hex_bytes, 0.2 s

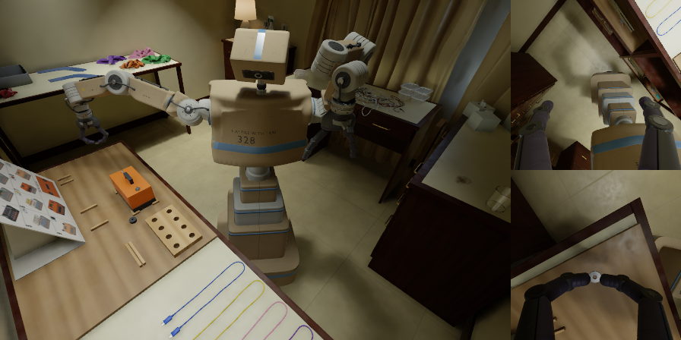R -752 689 1017, 0 100 0, 97 0 26, 12, tips 0 -15 130, 0 13 130. L 237 443 617, 0 100 0, -100 0 -9, 126, tips 0 75 146, 0 -74 147. Base. Camera 1556, 1 64 77, 100 -2 0

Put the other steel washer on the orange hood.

75A84B7D6800800800FFF8008008008008008007FF8067FF800800800000800800800800800800800800800
